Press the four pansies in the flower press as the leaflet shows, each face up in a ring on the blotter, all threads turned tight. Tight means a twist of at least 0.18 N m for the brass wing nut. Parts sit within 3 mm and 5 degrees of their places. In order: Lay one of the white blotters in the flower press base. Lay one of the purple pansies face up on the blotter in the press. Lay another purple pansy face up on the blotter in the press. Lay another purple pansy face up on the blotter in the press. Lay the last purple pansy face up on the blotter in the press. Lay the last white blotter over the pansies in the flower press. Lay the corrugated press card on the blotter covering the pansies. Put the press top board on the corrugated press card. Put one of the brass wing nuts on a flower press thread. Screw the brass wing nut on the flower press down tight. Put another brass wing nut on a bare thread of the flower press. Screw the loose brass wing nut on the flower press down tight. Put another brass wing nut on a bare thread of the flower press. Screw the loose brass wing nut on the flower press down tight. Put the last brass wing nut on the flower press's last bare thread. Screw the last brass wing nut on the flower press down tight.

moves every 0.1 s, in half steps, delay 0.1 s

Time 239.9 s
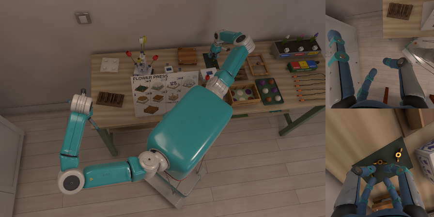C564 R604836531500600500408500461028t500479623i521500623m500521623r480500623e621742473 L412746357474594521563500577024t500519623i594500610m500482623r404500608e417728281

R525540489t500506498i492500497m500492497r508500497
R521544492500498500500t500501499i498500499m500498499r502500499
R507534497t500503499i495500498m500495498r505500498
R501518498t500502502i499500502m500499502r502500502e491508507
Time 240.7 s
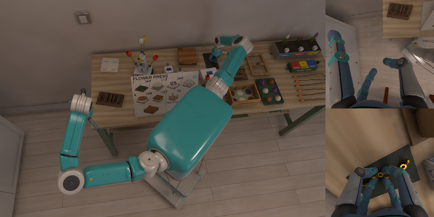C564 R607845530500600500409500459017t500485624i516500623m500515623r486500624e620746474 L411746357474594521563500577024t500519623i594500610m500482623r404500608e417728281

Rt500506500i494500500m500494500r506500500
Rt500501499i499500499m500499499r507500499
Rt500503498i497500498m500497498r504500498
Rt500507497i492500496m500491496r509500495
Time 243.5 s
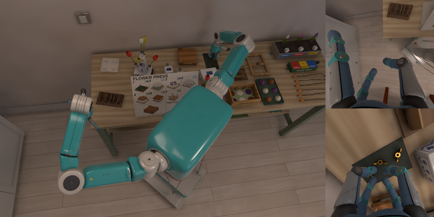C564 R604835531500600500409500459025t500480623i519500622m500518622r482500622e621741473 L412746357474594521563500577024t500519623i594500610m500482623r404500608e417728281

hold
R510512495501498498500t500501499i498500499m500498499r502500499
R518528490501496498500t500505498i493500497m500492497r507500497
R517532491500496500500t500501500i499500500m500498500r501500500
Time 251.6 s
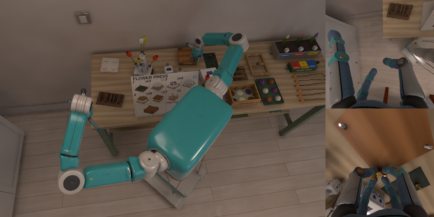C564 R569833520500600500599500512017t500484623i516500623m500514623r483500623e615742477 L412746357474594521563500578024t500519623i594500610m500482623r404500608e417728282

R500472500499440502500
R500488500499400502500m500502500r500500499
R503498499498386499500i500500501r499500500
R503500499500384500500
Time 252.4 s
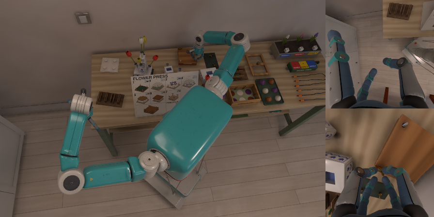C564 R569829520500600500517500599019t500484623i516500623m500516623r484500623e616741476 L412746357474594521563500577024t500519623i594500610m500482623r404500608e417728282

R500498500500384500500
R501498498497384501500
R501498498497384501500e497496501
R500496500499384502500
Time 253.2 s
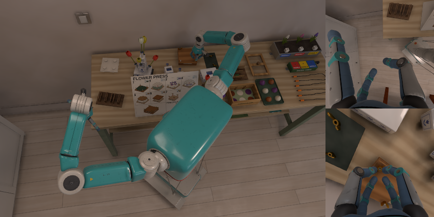C564 R569829520500600500400500498020t500483623i516500623m500517623r483500623e616742476 L411746357474594521563500577024t500519623i594500610m500482623r404500608e417728282

R503498499499382502500
R503498499499382502500
R500496500500384500500
R500498500500384500500
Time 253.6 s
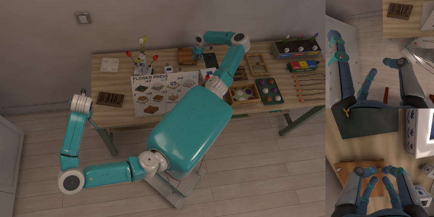C564 R569829520499600500438500421020t500483623i516500623m500517623r483500623e617742476 L411746357474594521563500577024t500519623i594500610m500482623r404500608e417728281

R501508498499382502500
R501514498499390502500e492502505
R500510500500432500500e492502505
R500500500500476500500
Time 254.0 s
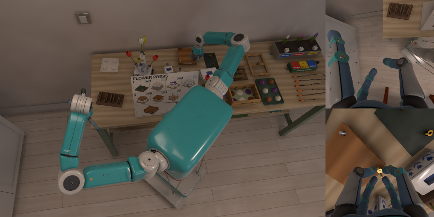C564 R569831520500600500519500402020t500483623i516500623m500517623r483500623e616743476 L412746357474594521563500577024t500519623i594500610m500482623r404500608e417728281

hold
hold
hold
hold
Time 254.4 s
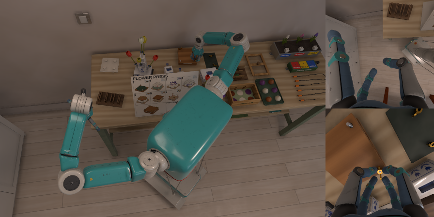C564 R569831520500600500529500404020t500483623i516500623m500517623r483500623e616743476 L412746357474594521563500577024t500519623i594500610m500482623r404500608e417728282

R500508500500546500500
R501516498501592498500
R501512498501608498500
R500502500502608501500
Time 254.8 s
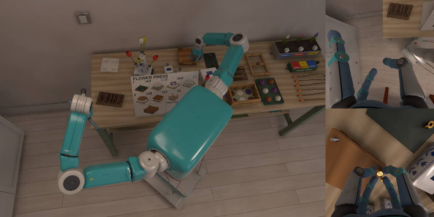C564 R569834520500600500476500403021t500483623i516500623m500517623r483500623e615744477 L412746357474594521563500577024t500519623i594500610m500482623r404500608e417728282

R500498500502610501500
R500498500501610498500
R500498500501610498500m500499500
R500498500501610498500
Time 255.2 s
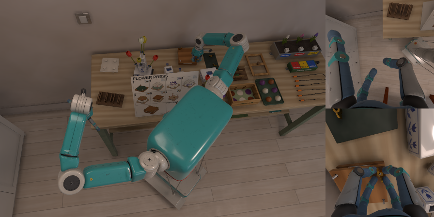C564 R569834520500600500412500452021t500483623i516500623m500517623r483500623e616744477 L412746357474594521563500577024t500519623i594500610m500482623r404500608e417728282

R500498500500610500500
R500498500500610500500
R500498500501610498500
R502498501501608498500t500501500e495492501
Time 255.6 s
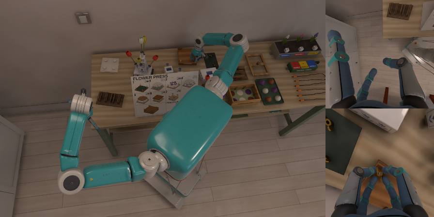C564 R569834520500600500402500522020t500483623i516500623m500516623r483500623e616744477 L412746357474594521563500577024t500519623i594500610m500482623r404500608e417728282

R502498501501608498500
R501498498501610498500
R501498498503610499500
R501498498503610499500t500501499
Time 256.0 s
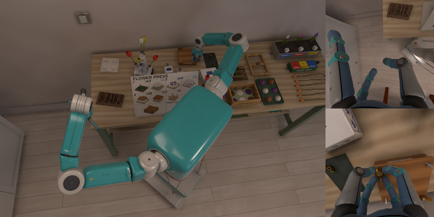C564 R569834520501600500459500591020t500483624i516500623m500517623r483500623e615743477 L412746357474594521563500578024t500519623i594500610m500482623r404500608e417728282

R500498500500610500500
R500498500500610500500t500501499
R500498500501610498500
R500498500501610498500
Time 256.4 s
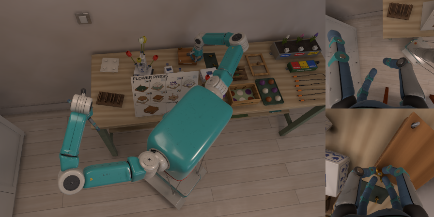C564 R569834520501600500529500596020t500483623i516500623m500517623r483500623e615744477 L412746357474594521563500577024t500519623i594500610m500482623r404500608e417728282

R500498500503608499500
R500496500503608499500t500501500
R500496500502610501500t500501500
R500494500500602500500
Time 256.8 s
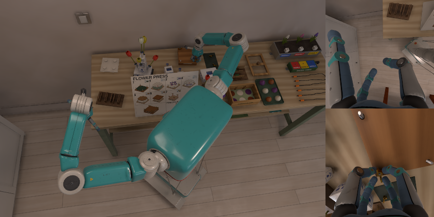C564 R569834520500600500594500534020t500484623i516500623m500517623r483500623e615744477 L412746357474594521563500577024t500519623i594500610m500482623r404500608e417728282

R502480501
R500466500500496500500
R501472498502440501500
R502488497500402500500
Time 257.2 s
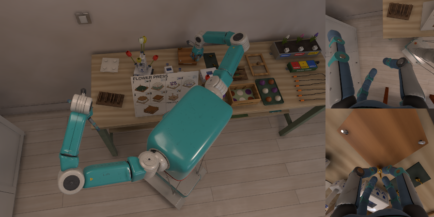C564 R569830520500600500598500522019t500484623i516500623m500517623r483500623e616742476 L411746357474594521563500577024t500519623i594500610m500482623r404500608e417728282

R503498499497386501500t500499500e497496501
R502500501497384501500
R500498500499382502500
R501498498499382502500
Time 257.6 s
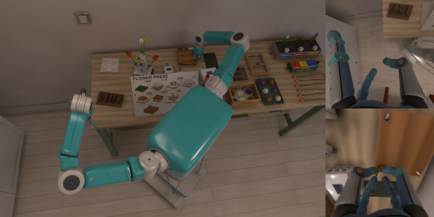C564 R569829520500600500548500587020t500483623i516500623m500517623r483500623e616741476 L411746357474594521563500577024t500519623i594500610m500482623r404500608e417728282

R501496498499384502500
R501498498499384502500
R501498498500382500500
R500498500500382500500
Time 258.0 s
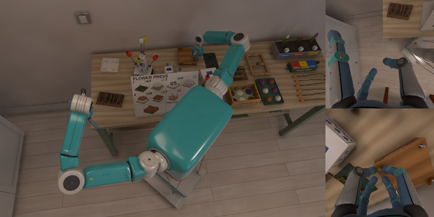C564 R569829520500600500463500593020t500483623i516500623m500517623r483500623e616741476 L411746357474594521563500577024t500519623i594500610m500482623r404500608e417728281

R500498500499384502500
R500498500499384502500
R503496499499384502500
R503498499500382500500
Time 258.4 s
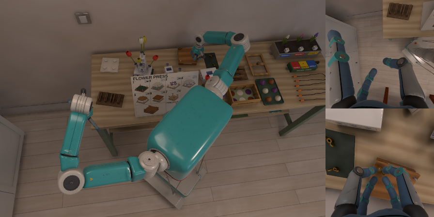C564 R569829520500600500402500520020t500483623i516500623m500517623r483500623e617742476 L411746357474594521563500578024t500519623i594500610m500482623r404500608e417728281

R500498500500382500500e497496501
R498498499497384501500
R501496498497384501500
R503498499499382502500
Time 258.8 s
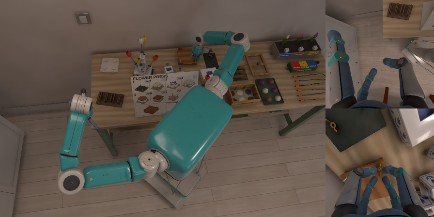C564 R569829520500600500422500437020t500483623i516500623m500517623r483500623e616742476 L411746357474594521563500577024t500519623i594500610m500482623r404500608e417728281

R503498499499382502500
R501498498499384502500
R501506498499384502500
R500512500499390502500
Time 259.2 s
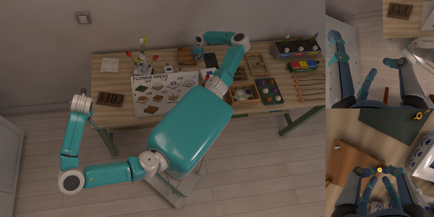C564 R569830520500600500488499401020t500483623i516500623m500517623r483500623e616742476 L411746357474594521563500577024t500519623i594500610m500482623r404500608e417728281

R500510500500432500500
R501502498502476501500
hold
R501496498500500500500
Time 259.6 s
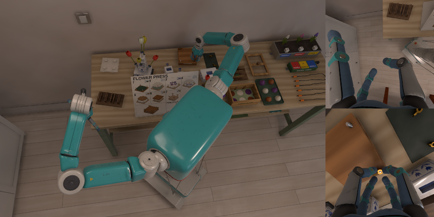C564 R569832520499600500529500404020t500483623i516500623m500517623r483500623e616743476 L411746357474594521563500577024t500519623i594500610m500482623r404500608e417728281

hold
hold
R500508500500546500500
R501516498501592498500
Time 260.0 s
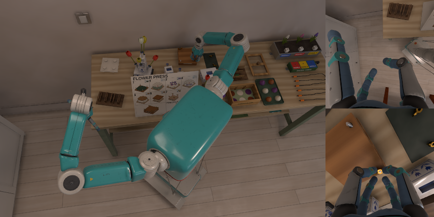C564 R569832520499600500516500401020t500483623i516500623m500517623r483500623e616744477 L411746357474594521563500577024t500519623i594500610m500482623r404500608e417728281

R503512499501608498500e493500503
R501504498501608498500
R500498500503610499500
R501498498502610501500
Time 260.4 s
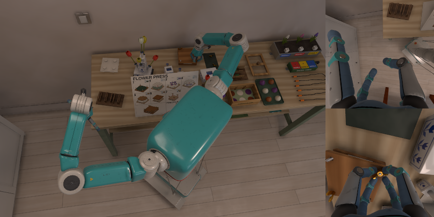C564 R569834520500600500448500415020t500483623i517500624m500517623r483500623e615744477 L411746357474594521563500578024t500519623i594500610m500482623r404500608e417728282

R501498498500610500500i500500499
R500498500500610500500
R500498500501610498500
R501498498501608498500
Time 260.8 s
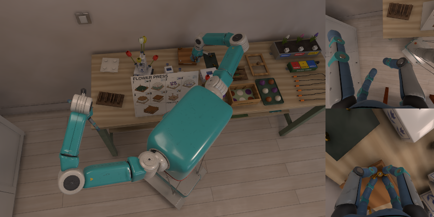C564 R569834520500600500400500491020t500483623i517500623m500517623r483500623e615744477 L412746357474594521563500577024t500519623i594500610m500482623r404500608e417728282

R499498497500608500500
R498498499500610500500
R500498500501610498500r500500499
R500496500501610498500
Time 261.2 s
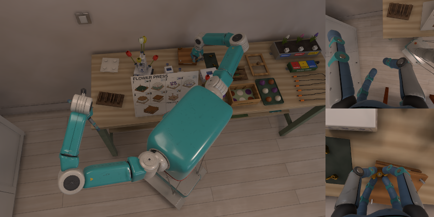C564 R569834520500600500426500567020t500483623i517500623m500517623r483500623e615744477 L412746357474594521563500577024t500519623i594500610m500482623r404500608e417728282

R500496500503610499500e497494501
R500498500503610499500i499500501r501500500
R500498500500610500500
R503498499500610500500
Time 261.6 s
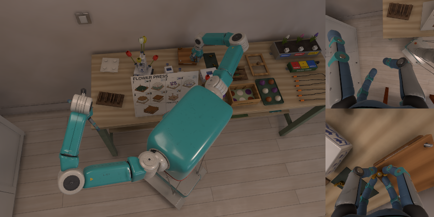C564 R569834520500600500489500599020t500483623i517500623m500517623r482500623e615744477 L412746357474594521563500577024t500519623i594500610m500482623r404500608e417728282

R503498499501610498500
R501498498501608498500
R501498498501610498500r502500499
R501498498501610498500i499500499
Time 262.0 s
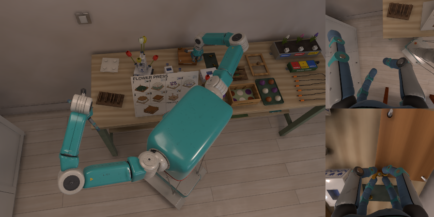C564 R569834520500600500573500569020t500483623i517500624m500517623r483500623e615744477 L412746357474594521563500577024t500519623i594500610m500482623r404500608e417728282

R500498500503610499500
R500494500502600501500e497494501
R500478500
R500464500500496500500
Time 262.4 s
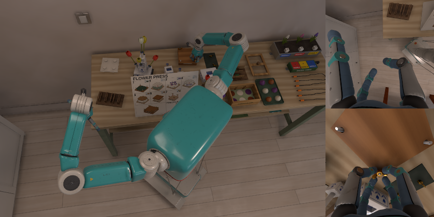C564 R569834520500600500599500512020t500483623i517500623m500517623r483500623e615743477 L412746357474594521563500578024t500519623i594500610m500482623r404500608e417728282

R500472500500440500500r502500500
R501490498500402500500i501500500r500500501
R501498498499386502500
R501498498497384501500r499500500
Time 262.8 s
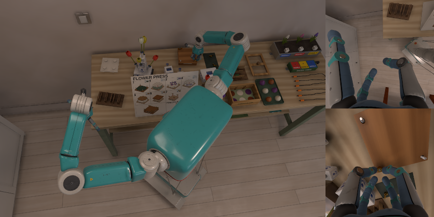C564 R569830520500600500581500559020t500483623i516500623m500517623r484500623e616741476 L411746357474594521563500577024t500519623i594500610m500482623r404500608e417728282

R503498499500384500500
R500498500499384502500
R500498500499382502500
R501498498500382500500
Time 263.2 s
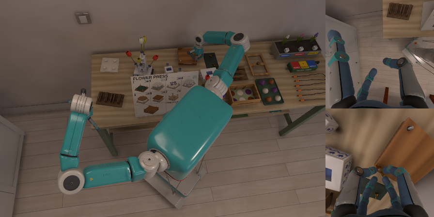C564 R569830520500600500495500600020t500483623i517500623m500517623r483500623e616742476 L412746357474594521563500577024t500519623i594500610m500482623r404500608e417728282

R503496499500384500500
R503496499497384501500e497496501
R500498500497382501500
R500498500499382502500
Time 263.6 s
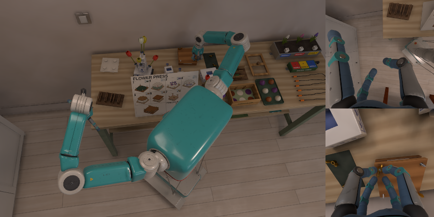C564 R569829520500600500427500568020t500483623i517500623m500517623r483500623e616741476 L412746357474594521563500577024t500519623i594500610m500482623r404500608e417728282

R501498498499384502500
R501498498499384502500
R501498498500384500500
R500498500500382500500
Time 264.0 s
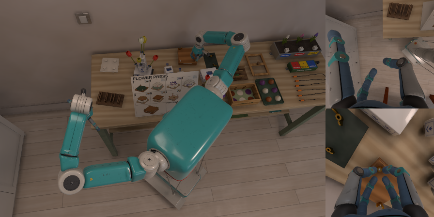C564 R569830519500600500403500477020t500483623i517500623m500517623r483500623e616742476 L412746357474594521563500577024t500519623i594500610m500482623r404500608e417728282

R502498501499382502500
R502496501499384502500
R501496498499384502500
R501500498499382502500
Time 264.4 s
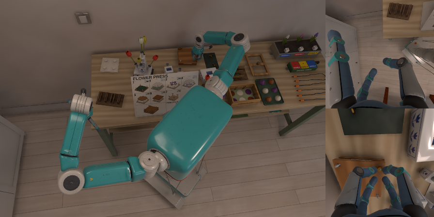C564 R569829520500600500446500416020t500483623i517500623m500517623r483500623e616742476 L412746357474594521563500577024t500519623i594500610m500482623r404500608e417728282

R501506498499382502500e492500505
R501512498500392500500
R500508500500432500500
hold
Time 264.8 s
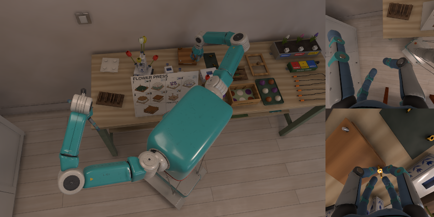C564 R569831520500600500524500403020t500483623i517500623m500517623r483500623e616742476 L411746357474594521563500577024t500519623i594500610m500482623r404500608e417728282

R501498498500496500500
hold
R500498500500508500500
R502508501502546501500
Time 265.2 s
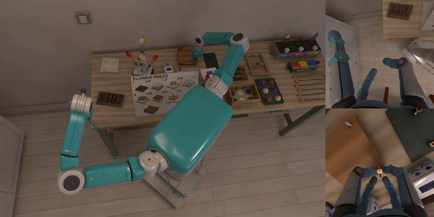C564 R569832519500600500528500404020t500483623i517500623m500517623r483500623e616743477 L411746357474594521563500577024t500519623i594500610m500482623r404500608e417728282

R502516501502586501500
R502512501500606500500
R500504500501610498500
R500498500501610498500
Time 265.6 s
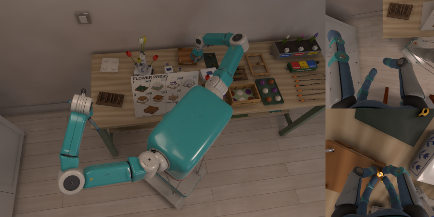C564 R569834520499600500466500406021t500483623i517500623m500517623r483500623e615744477 L412746357474594521563500577024t500519623i594500610m500482623r404500608e417728282

R500498500501610498500
R500498500501610498500
R500498500501610498500
R500498500502608501500
